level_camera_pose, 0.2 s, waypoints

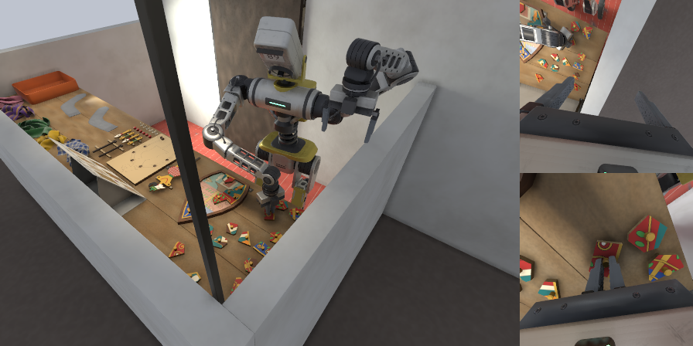R 37 921 799, 0 100 0, 88 0 48, 11. L 235 421 654, 0 100 0, 87 0 -49, 110. Base. Camera 960, -1 66 75, 100 1 0
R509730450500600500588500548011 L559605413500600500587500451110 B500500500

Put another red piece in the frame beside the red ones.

R502723451500600500594500535000
